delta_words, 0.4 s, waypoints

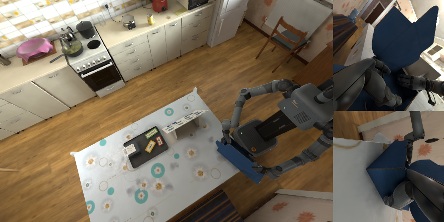R 427 1376 308, -52 74 -42, 65 2 -76, 6, tips 14 37 123, 24 58 123, 6 61 124, -14 60 121. L 596 1333 177, -45 11 89, 88 -10 46, 47, tips 23 -4 124, 27 -90 125, 6 -44 73, -13 -41 66. Base. Camera 1403, -6 89 44, 100 7 0

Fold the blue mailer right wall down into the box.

R left 2 down 15 tipnear 1 ccw 1 tipleft 1 close 6t507527488i499488495m500495498r500496499 L left 3 down 4 near 1 tipaway 0 open 4t494502500i500497500m500500501r500500501 B500500500
